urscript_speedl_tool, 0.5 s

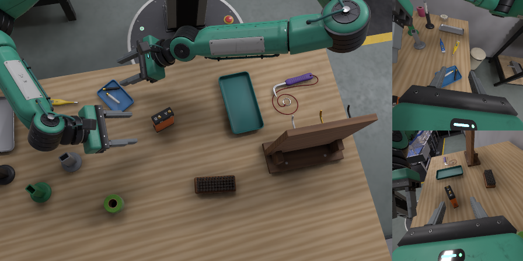R -125 973 261, 82 54 19, 22 1 -97, 62. L -151 997 430, -81 57 -13, -16 0 99, 57. Camera 1128, 5 97 26, 100 -5 0

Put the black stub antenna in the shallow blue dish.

speedl(in_tool([0.000, 0.000, 0.000, 0.00, 0.00, 0.00]), a=5) # right
rq_move(112) # right
speedl(in_tool([0.005, 0.001, -0.009, 0.01, 0.00, 0.00]), a=5) # left
rq_move(115) # left
